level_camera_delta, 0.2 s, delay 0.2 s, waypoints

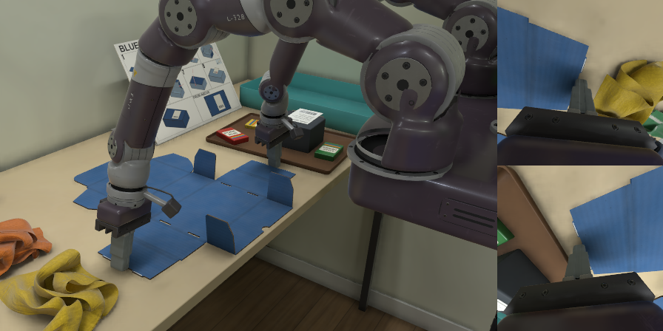R 89 571 1220, 7 98 18, -67 18 -72, 0. L -214 571 764, -13 98 -14, -44 -18 -88, 0. Base. Camera 586, 2 43 90, 100 -4 0

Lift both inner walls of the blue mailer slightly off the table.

R490470490499500501500 L500470510501499499500 B500500500
